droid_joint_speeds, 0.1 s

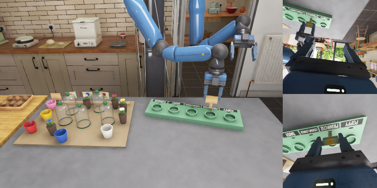R joints -35 31 73 -6 -101 67, 539 75 989, 9 -6 -99, 55 84 0, 55. L joints 32 -2 135 42 -101 -42, 462 283 1141, 64 -37 -67, 50 87 0, 94. Torso joints 804. Base. Camera 1232 -470 1487, -84 22 -50, 27 96 -4

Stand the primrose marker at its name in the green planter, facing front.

[0.00, 0.01, -0.06, 0.00, 0.05, 0.01, 0.46, 0.00, 0.00, -0.01, 0.00, 0.00, 0.00, 0.00, 0.000, 0.000, 0.000, 0.00]
